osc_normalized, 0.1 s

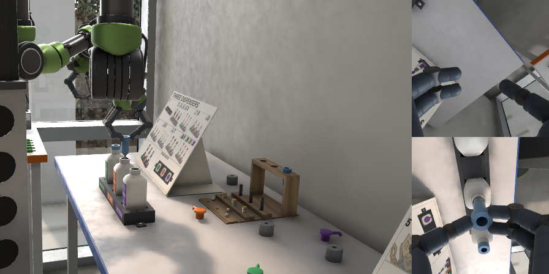R 268 0 181, -8 3 -100, -93 36 8, 17, tips 0 -17 129, 12 17 131, -12 16 130. L 367 385 242, 0 0 -100, -34 94 0, 45, tips 0 32 130, 12 -31 131, -12 -31 131. Base. Camera -479 -1051 464, 69 69 -20, 71 -70 5

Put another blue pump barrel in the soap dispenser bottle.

[0.000, -0.002, -0.023, 0.000, 0.000, 0.000, 0.97, 0.000, 0.000, 0.000, 0.000, 0.000, 0.000, 0.000, -0.010, -0.007, 0.000, 0.000, 0.000, 0.000, 0.000, 0.000, 0.28, 0.000, 0.000, 0.000, 0.000, 0.000, 0.000, 0.000, 0.000, 0.000, 0.000, 0.000, 0.000]
